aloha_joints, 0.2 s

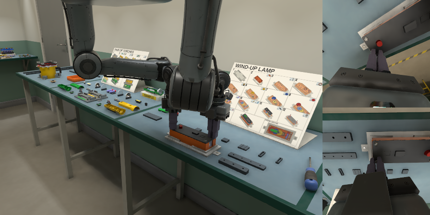R joints -4 -3 -34 90 72 -85 132, 337 -101 858, 0 0 -100, -17 99 0, 8. L joints -3 6 -28 94 -72 -86 -120, 288 58 859, 0 0 -100, -65 -76 0, 8. Torso joints 608. Base. Camera -362 -514 1245, 67 66 -34, 70 -71 0
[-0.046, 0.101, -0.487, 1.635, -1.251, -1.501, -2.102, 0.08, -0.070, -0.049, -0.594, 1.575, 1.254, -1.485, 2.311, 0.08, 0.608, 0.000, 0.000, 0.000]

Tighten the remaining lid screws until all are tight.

[-0.049, 0.101, -0.487, 1.637, -1.249, -1.502, -2.098, 0.24, -0.069, -0.050, -0.596, 1.574, 1.255, -1.485, 2.311, 0.24, 0.608, 0.000, 0.000, 0.000]
